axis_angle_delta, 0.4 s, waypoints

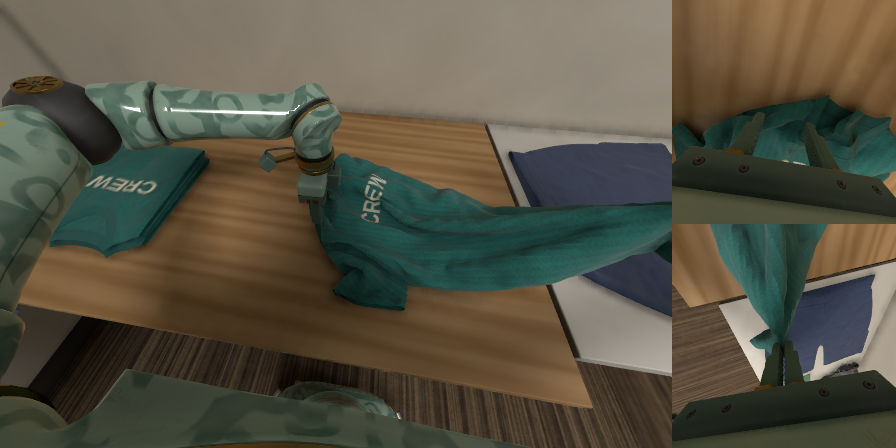R 413 -388 259, 25 -29 -92, 97 7 24, 4. L 510 97 51, 0 0 -100, 100 0 0, 54. Base. Head 9 54. Camera 189 11 447, 58 9 -81, 15 -99 0

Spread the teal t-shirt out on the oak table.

right position: 0.0 0.0 0.0; rotation: -0.14 0.25 0.96 0.8; gripper: 0.0
left position: 0.0 -0.2 -3.0; rotation: -0.48 -0.51 -0.71 0.6
base: 0.0 0.0 0.0
